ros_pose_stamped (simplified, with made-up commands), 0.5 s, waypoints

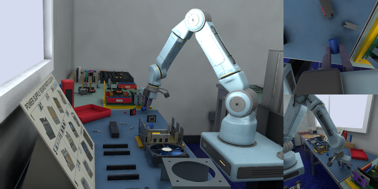R 402 -318 36, 22 1 -98, 41 -91 8, 20. Base. Camera 693 1067 411, -18 -96 -21, -98 17 6
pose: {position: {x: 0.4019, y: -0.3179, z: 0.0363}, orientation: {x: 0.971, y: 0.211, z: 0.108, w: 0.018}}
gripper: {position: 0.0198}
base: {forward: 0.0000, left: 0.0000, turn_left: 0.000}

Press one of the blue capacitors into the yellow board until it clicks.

pose: {position: {x: 0.4095, y: -0.2973, z: 0.0459}, orientation: {x: 0.949, y: 0.307, z: -0.043, w: -0.052}}
gripper: {position: 0.0000}
base: {forward: 0.0000, left: 0.0002, turn_left: 0.000}
